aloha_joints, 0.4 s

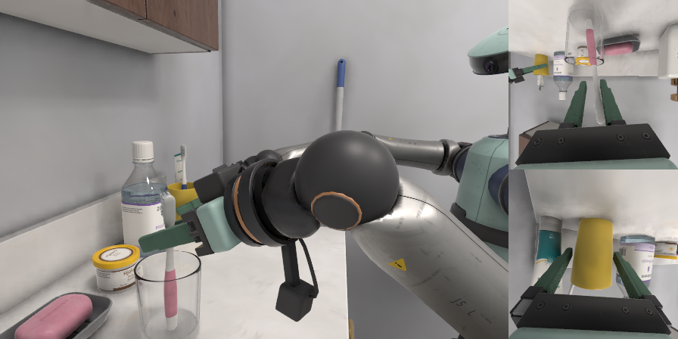R joints 99 -10 -116 35 -98 19 -141, 744 114 58, 81 45 -38, -49 87 -1, 80. L joints 52 61 -5 75 88 -74 -23, 580 477 141, 83 -37 -41, 36 93 -11, 25. Torso joints 204. Camera 397 789 285, 24 -95 -19, -97 -25 1
[0.906, 1.070, -0.079, 1.307, 1.532, -1.284, -0.402, 0.32, 1.733, -0.182, -2.024, 0.604, -1.706, 0.333, -2.467, 1.00, 0.204]

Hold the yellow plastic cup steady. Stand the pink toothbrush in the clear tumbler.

[0.904, 1.074, -0.076, 1.310, 1.534, -1.286, -0.400, 0.42, 1.740, -0.176, -2.030, 0.620, -1.719, 0.331, -2.443, 1.00, 0.204]
